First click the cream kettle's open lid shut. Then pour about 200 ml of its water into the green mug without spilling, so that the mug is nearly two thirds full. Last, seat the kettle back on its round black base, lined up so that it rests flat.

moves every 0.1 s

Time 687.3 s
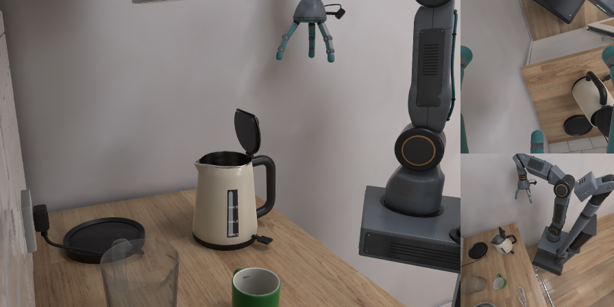C518 R555527556500600500466500406142t500418647i571541647m429541647e622482520

Rt500501500i499500500m501500500
R498501497499502500500t500512500i490494500m510494500
R494504491498505501500
R487508483495509502500t500511500i491495500m509495500
R481512474493513503500t500507499i491495499m509495499
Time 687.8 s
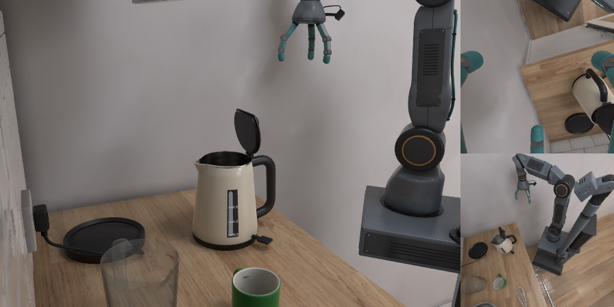C518 R553528554499600498462498407124t500430647i561535647m439535647e622482520

R477515468491517504500t500506500i491495500m509495500
R475516464489519504500t500505500i491495500m509495500
R474517462488520504500t500506500i490494500m510494500
R473517462488520503500t500507500i490494500m510494500
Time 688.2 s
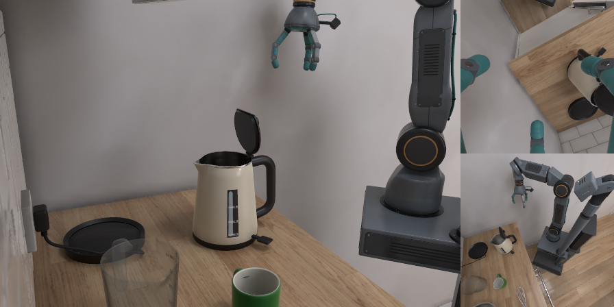C518 R546533543494599488445487417104t500437647i551529647m449529647e621482519

R472518462487520502500t500508500i490494500m510494500
R472518462487520502500t500508500i490494500m510494500
R473518461487520501500t500508500i490494500m510494500
R473518461487519501500t500508500i490494500m510494500
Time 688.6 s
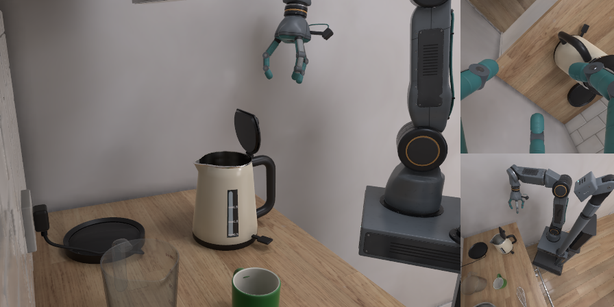C518 R537539530489597477429476434079t500447647i539522647m461522647e618482520

R473518461486519500500t500508500i489494500m511494500
R472518462486519500500t500511500i490495500m510494500
R472518462485519499500t500512500i495497500m505497500
R473518462485519499500t500512500i496498500m504498500
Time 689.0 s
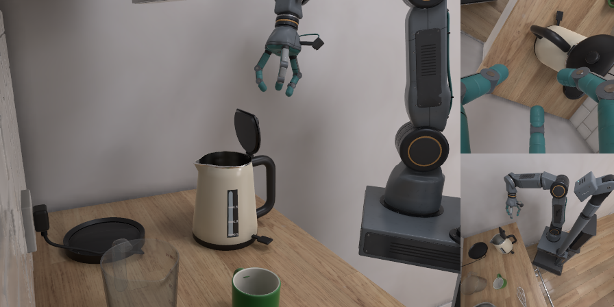C518 R529544517484593466417469454054t500459647i528516647m472516647e615482520

R474518462485518499500t500506500
R475517464486517498500t500507498i488493496m512493496
R478515470488515498500t500505500i499499500m501500500
R483511476490512498500t500508498i492495497m508495497
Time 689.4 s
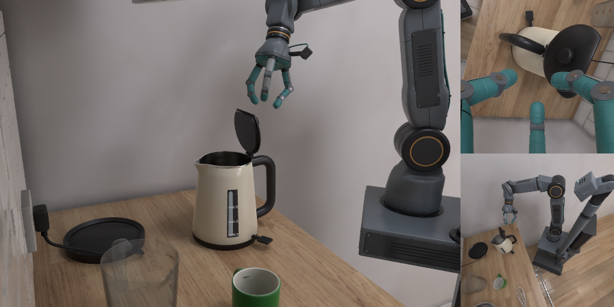C518 R521550504479587456409466475038t500468646i521512645m479512645e610483520

R489507485493508499500t500514496i488493494m512493494
Rt500500501i504502501m496502501
Rt500496502
hold
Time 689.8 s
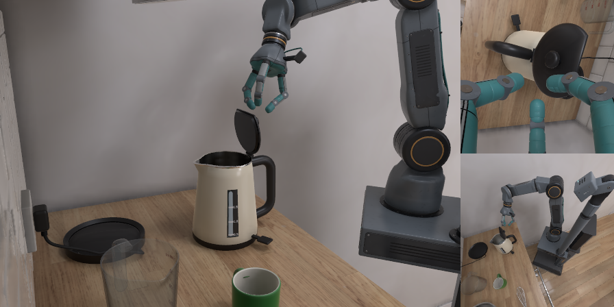C518 R518552500477585452407466484034t500473646i521512645m479512645e608483519

hold
hold
Ri501501500
hold
hold
R500499501
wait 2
R493500497
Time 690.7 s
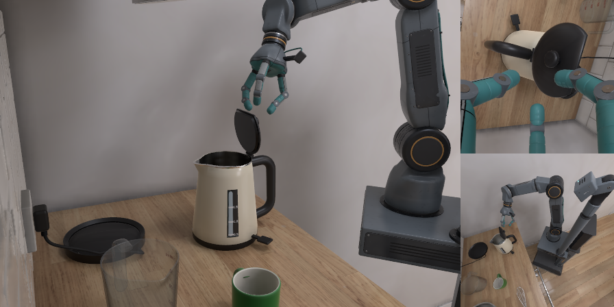C518 R518552500477585452407466484044t500470647i526515647m474515647e608483520

R485501493
R474503488
R466504484
R460505482
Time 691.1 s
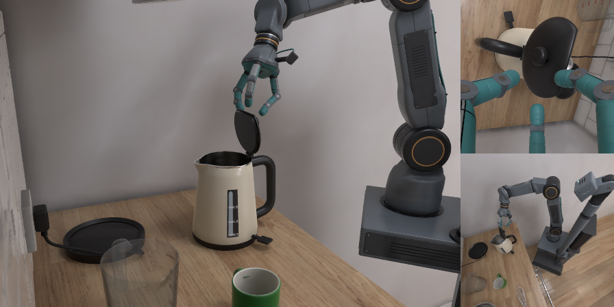C518 R511552497477585452407466484044t500470647i526515647m474515647e602485519

R458506481
R458508481
R459512481
R461518483
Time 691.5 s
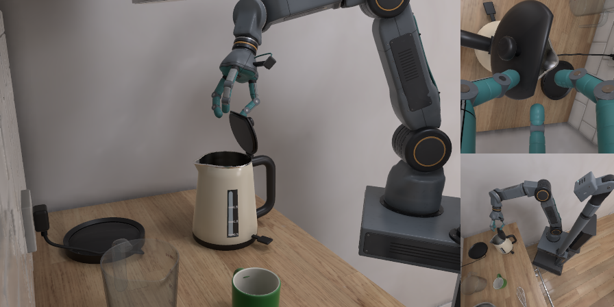C518 R498555491478585452407467483044t500470647i526515647m474515647e589489518

R464524484
R469528487
R474529489
R482527493
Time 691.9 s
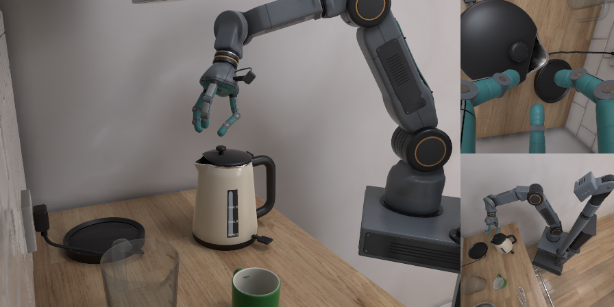C518 R487563485478585452407466483044t500470647i526515647m474515647e578494516

R489523496
R496519499
R499516500
hold
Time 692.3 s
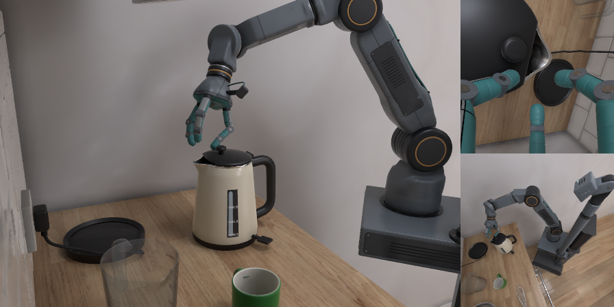C518 R484571484477585452407466484044t500470647i526515647m474515647e575497516

R501505501
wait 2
Rt500497501
Rt500496501
R501497502499501501500
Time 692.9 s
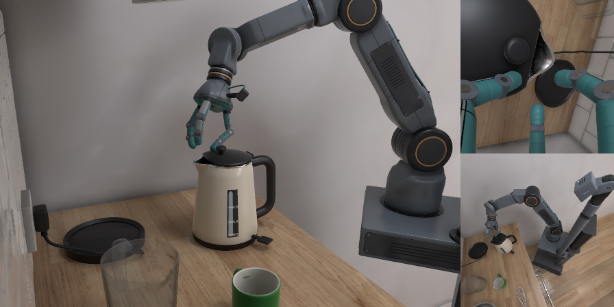C518 R485572484477585452407466484042t500472646i526515647m474515647e574497516

R504490504495503501500t500495502
R512484509490506501500
R526480515483509501500
R541483521477511501500t500501499
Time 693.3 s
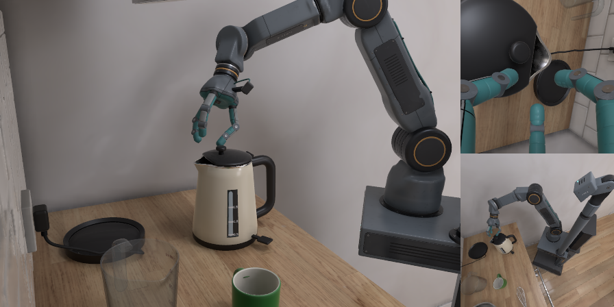C518 R489567487473579444407464494045t500468648i526515647m474515647e579494518

R556489527472513500500t500502499
R566496531469514499500
R571500532467513499500
R572504532467512498500
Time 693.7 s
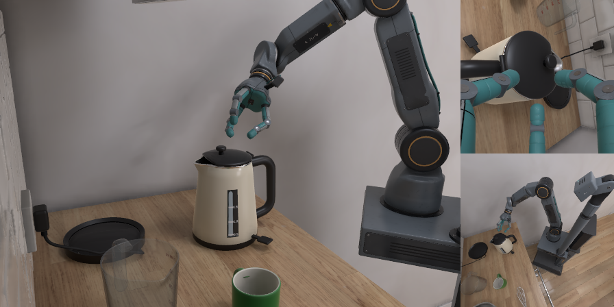C518 R509565496465557426407468520044t500469647i526515647m474515647e593488525

R571509531467510498500
R565521528467508497500
R553539523468506497500
R537555516469505497500
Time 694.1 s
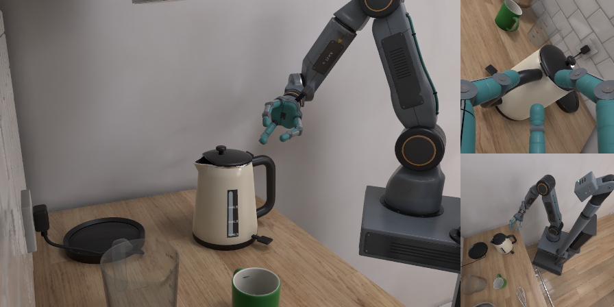C518 R528572505459530414409482538044t500469647i526515647m474515647e595488534

R521567509471504497500
R510569503474503497500
R503564499479501498500
R500552497484501499500
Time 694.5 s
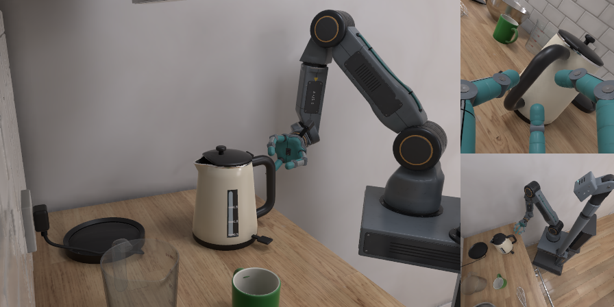C518 R531593506456506410410496543044t500469647i526515647m474515647e571508554

R499538494490500500500
R498524494494500500500
hold
hold
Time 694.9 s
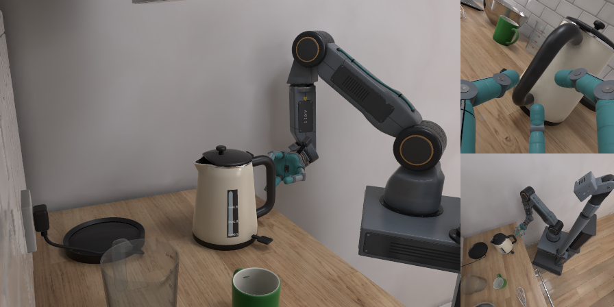C518 R531601505456500410410500544044t500469647i526515647m474515647e560522560

hold
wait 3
R497499494
R493499487
R489498480500498500500
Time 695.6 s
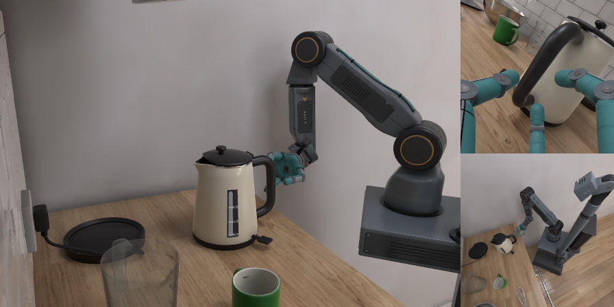C518 R530601503456500410410500544044t500469647i526515647m474515647e559522559

R487498477500496500500
R487498476500493500500
R488499476500491500500
R490499476500487500500
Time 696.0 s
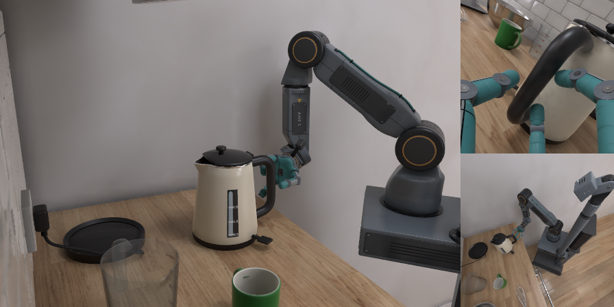C518 R526601495462500407407500538044t500469647i526515647m474515647e555522551

R492499477500484500500
R495499477500482500500
R497499479500481500500
R500500481500482500500
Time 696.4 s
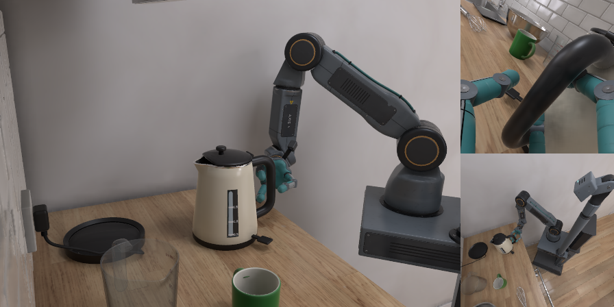C518 R524600488480500402402500520044t500469647i526515647m474515647e551523544

R501500484500485500500
R502500488500488500500
R502499492500492500500
R501499496500495500500
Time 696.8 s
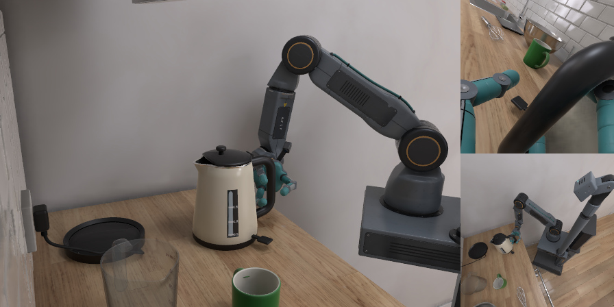C518 R525601483495500400400500505044t500469647i526515647m474515647e549525540

hold
hold
R501499500
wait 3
R501499500500499500500t500494500i505503500m494503500
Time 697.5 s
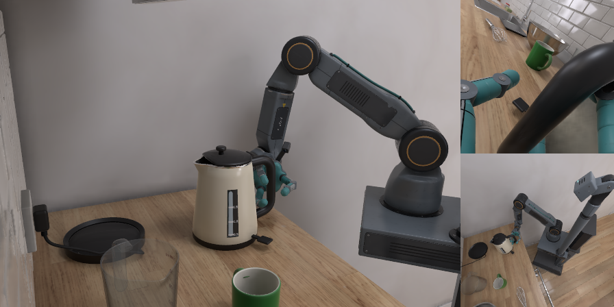C518 R525601483497500400400500503044t500469647i526515647m474515647e548525539

R502498500500498500500t500482500i516509500m484509500
R502498500500496500500t500471500i525514500m474515500
R502498501500496500500t500465500i534519500m468519500
R501497501500496500500t500469500i542521497m465518499
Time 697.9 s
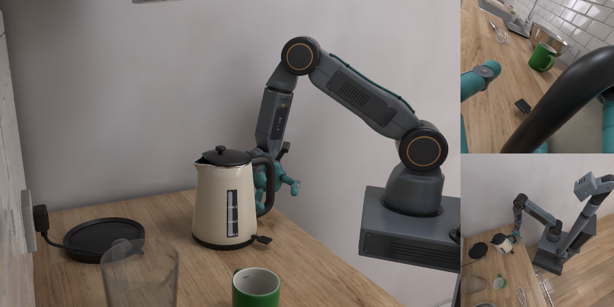C518 R526601483500500400400500500080t500442647i532525648m463528648e548525539

R502497500500496500500i550524491m460518494
R502497500500496500500t500490499i551521485m459515489
R502497501500496500500i552518480m456514486
R502497502500496500500i552514477m455511483
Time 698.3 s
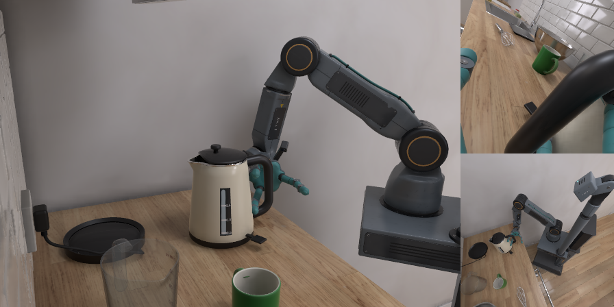C518 R526600483505500400400500495120t500422647i546543652m453543651e548526539

R502497501500496500500t500499500i553511475m453508481
R502497501500496500500i554508472m452507478
R502497501499497501500i554506471m450506477
R503496501i553504472m448505474
